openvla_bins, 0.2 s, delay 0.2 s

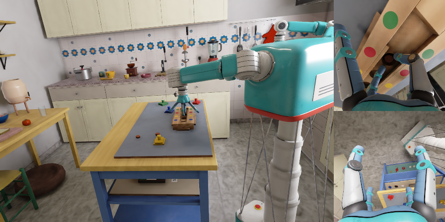R 740 -339 1372, 9 94 33, -87 24 -43, 126, tips 0 -73 123, 72 0 123, 0 72 123, -72 0 123. L 112 12 1333, 9 94 34, 25 -35 90, 31, tips 0 22 123, 96 0 109, 0 -22 123, -92 0 112. Base. Camera 518, -9 -94 -34

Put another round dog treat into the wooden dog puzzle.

128 128 128 128 128 128 255 128 128 128 128 128 128 128 128 128 128 128 128 122 119 121 128 128 128 80 128 128 128 128 128 128 128 128 128 128 128 128 128 128 128
